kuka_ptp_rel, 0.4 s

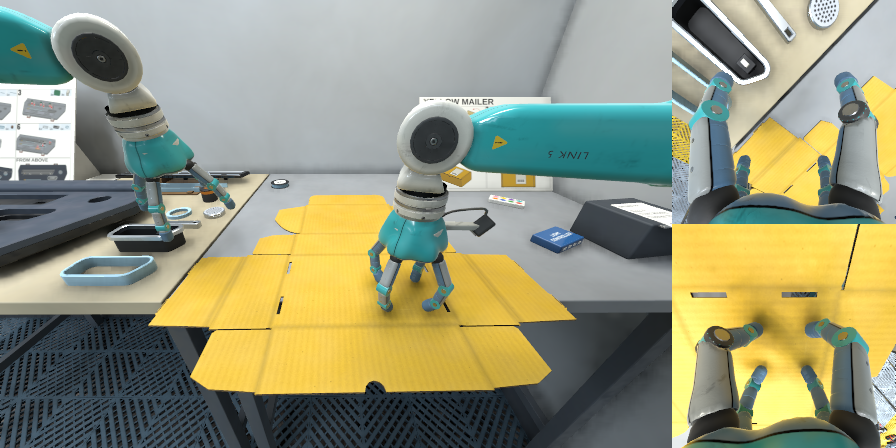R joints 60 31 -67 95 -114 89 117, 426 -98 838, 0 1 -100, -72 70 1, 64, tips 0 -38 123, 38 0 123, 0 39 123, -38 0 123. L joints 64 54 -62 96 -112 79 55, 540 259 922, 26 -1 -97, 97 3 26, 126, tips 0 73 123, 73 0 123, 0 -72 123, -73 0 123. Torso joints 468. Base. Head 0 29. Camera 168 0 1088, 88 0 -48, 0 -100 0

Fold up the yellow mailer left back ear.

R: PTP_REL {A1 -0.58, A2 -0.53, A3 -0.60, A4 -1.29, A5 -0.70, A6 -0.99, A7 -0.66}
R: GRIP(64.9)
R: SET_thumb({thumb_x 0.0, thumb_y -1.0, thumb_z -0.1})
L: PTP_REL {A1 -0.04, A2 -0.21, A3 -0.06, A4 -0.70, A5 0.02, A6 -0.23, A7 -0.48}
L: GRIP(125.9)
